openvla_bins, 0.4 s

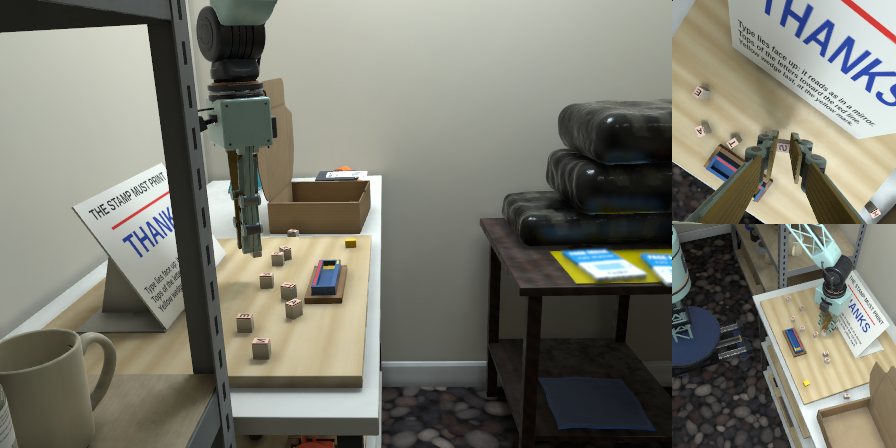R -153 23 1016, 4 96 28, -40 -24 88, 21. Base. Camera 400, -5 -96 -28

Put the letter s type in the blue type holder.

145 124 117 131 186 143 0 128 128 128
